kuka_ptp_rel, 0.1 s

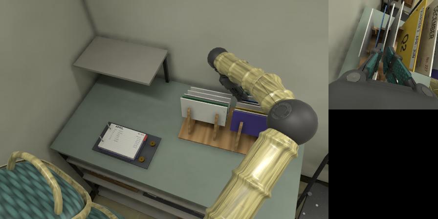R joints 116 21 48 80 -82 -88 135, 881 -229 255, 2 -52 -85, -100 -6 1, 12. Torso joints 708. Base. Camera 91 -293 1213, 51 31 -80, 39 -92 -11

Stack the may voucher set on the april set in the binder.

PTP_REL {A1 -0.81, A2 -0.02, A3 0.04, A4 0.05, A5 -0.53, A6 0.42, A7 0.53}
